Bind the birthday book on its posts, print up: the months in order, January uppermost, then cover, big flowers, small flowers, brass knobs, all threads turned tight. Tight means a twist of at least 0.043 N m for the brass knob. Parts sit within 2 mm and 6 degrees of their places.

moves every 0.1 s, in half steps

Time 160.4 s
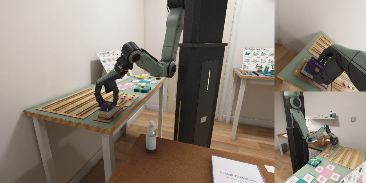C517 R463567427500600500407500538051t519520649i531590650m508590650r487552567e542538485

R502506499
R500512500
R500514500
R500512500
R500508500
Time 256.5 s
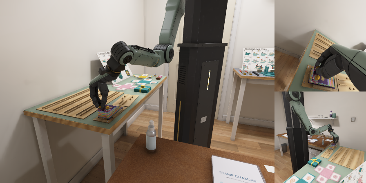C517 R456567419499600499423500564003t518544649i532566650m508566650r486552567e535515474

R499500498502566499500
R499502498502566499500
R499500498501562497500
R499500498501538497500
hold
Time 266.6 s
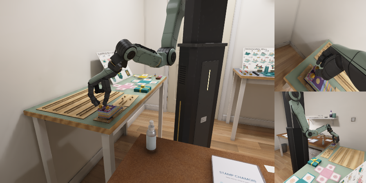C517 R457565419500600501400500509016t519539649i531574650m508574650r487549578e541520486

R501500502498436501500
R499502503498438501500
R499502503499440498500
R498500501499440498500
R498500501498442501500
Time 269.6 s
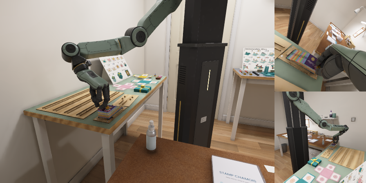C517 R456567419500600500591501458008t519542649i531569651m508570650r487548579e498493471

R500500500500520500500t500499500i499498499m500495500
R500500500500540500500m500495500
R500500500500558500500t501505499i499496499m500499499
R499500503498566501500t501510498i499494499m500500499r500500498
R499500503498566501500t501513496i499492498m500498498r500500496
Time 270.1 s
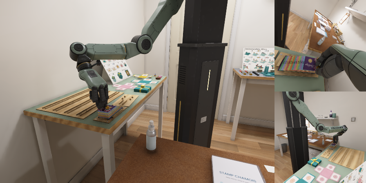C517 R456567419500600501566501425006t519543649i531568651m508568650r487548579e507504480

R501500502498566501500t501512496i498492497m500496498
R502500499498566501500r500500496
R502500499498566501500m499495498r500500497
R502500499500566500500t503511497r500500497
R503500501500566500500r500501497
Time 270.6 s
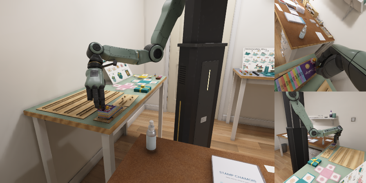C517 R456567420500600501508501400004t518544649i531567650m508567650r487548573e524516490

R500500500498566501500
R502500499498564501500r500501497
R502500499500564500500
R502500499500562500500m500497498r500501497
R502500499498560501500
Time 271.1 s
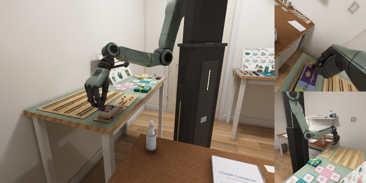C517 R456567420500600500448500415004t518544649i531567650m508567649r487550569e539521495

R502500499498560501500
R502500499500558500500r500502499
R502500499503556501500
R501500497503556501500
R501500497500558500500
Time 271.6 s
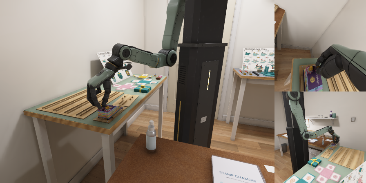C517 R456567419500600500411500455004t518544649i531567650m508567649r487552567e544522495

R502500499500560500500
R501500497500562500500
R501500497502564499500
R501500497502564499500
R501500497502566499500
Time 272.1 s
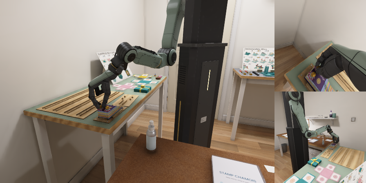C517 R457567419499600499401500514004t518544649i531567650m508567649r487552567e542520486

R501500497502566499500
R499500498502566499500
R499500498502566499500
R499500498501566497500
R499500498501568497500
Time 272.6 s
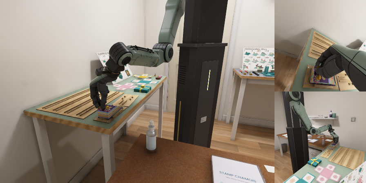C517 R456567419499600499424499565004t518544649i531567650m508567649r487552567e533513471

R499500498501568497500
R500498500501558497500
R500498500501532497500
hold
hold
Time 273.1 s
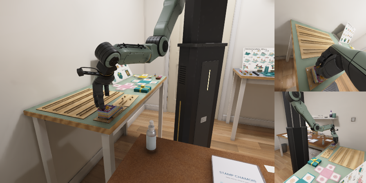C517 R456567419499600500462500592004t518544649i531567650m508568649r487552567e524505461

Rt504508498i499494498m500497499
R500500500502500499500t502505499i499496499m500498500
R500500500502498499500t500501500i500499500m500499500
R502500499500494500500t499500500i499500500m500501500
R502500499500488500500i500501500
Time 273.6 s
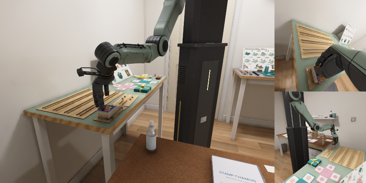C517 R456567419499600500460500591006t518543649i532568651m508568650r487552567e524505461

R500500500500478500500t500499499m500501499
R501496502500458500500i500501499m500501499
R501490502500442500500t500496500i499503499m500504500
R503488501500434500500t501496500i500507499m500506500r500498504
R501490502500434500500i500505500m500505501r500497508
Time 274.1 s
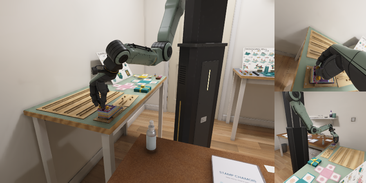C517 R456565419500600500425500566013t518540649i531572650m508573649r487552568e533513471

R501496502498434501500i500502500m500501500r500497508
R501500502498434501500t501500500r500498507
R502500503500436500500r500499505
R499500503500434500500
R499502503498434501500
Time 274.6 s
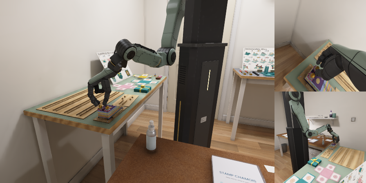C517 R457565419500600500401500515016t519539648i531574650m508574649r487548578e541520486

R501502502498436501500r500500501
R501502502498438501500
R498500501500440500500
R498500501500442500500
R498502501499442498500
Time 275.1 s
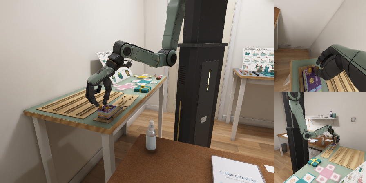C517 R456565419499600501410500456016t519539648i531574650m508574649r487548580e544522495

R499502503499442498500
R498500501499442498500
R498500501500440500500
R498500501500438500500
R498502501499436498500
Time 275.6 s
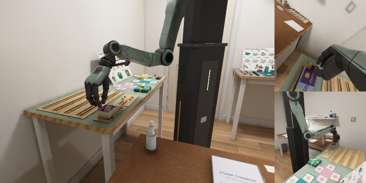C517 R456565419499600500454500411016t519539648i531574650m508574649r487548580e538521495

R498500501499434498500
R498500501502434499500
R498500501502434499500
R500500500502434499500
R499500498502434499500
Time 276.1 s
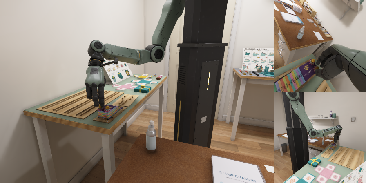C517 R456565420499600500516500401016t519539648i531574650m508574649r487548580e522515489

R497500499501434497500
R498500501499434498500
R500500500500436500500
R500506500503436501500
R499508498503436501500
